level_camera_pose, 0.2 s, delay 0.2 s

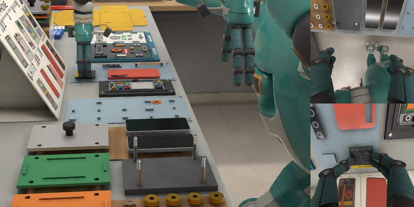R -210 506 1510, -1 100 0, 9 0 -100, 39, tips 0 -29 146, 12 28 147, -12 28 147. L 163 326 1000, 0 100 0, -11 0 99, 126, tips 0 75 145, 12 -74 147, -12 -74 147. Base. Camera 526, 0 38 93, 100 -1 0
R447627627499600500509500400039t500500500i500500500m500500500 L541582500500600500489500599126t500500500i500500500m500500500 B500500500

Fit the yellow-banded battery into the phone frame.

R448625627499600500509500400023t500512497i500491498m500491498
